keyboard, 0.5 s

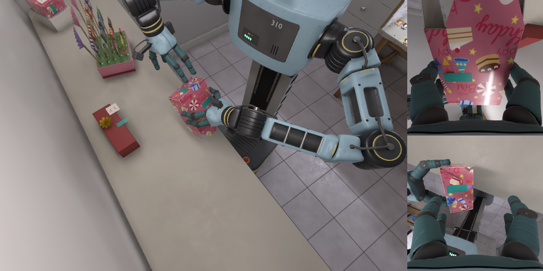R -103 531 488, 25 96 -10, -74 25 62, 112, tips 18 -65 131, 19 65 131, -19 65 132, -19 -65 132. L -26 627 409, -64 50 58, -67 0 -74, 112, tips 19 60 131, 19 -68 130, -19 -67 130, -19 61 131. Base. Camera 1680, -2 90 43, 100 2 0

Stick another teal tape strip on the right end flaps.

R> d7 f2 s12 i2 e17 l4 x29 thumb 0 18 0 index 0 -18 0 middle 0 -17 0 ring 0 16 0 L> x15
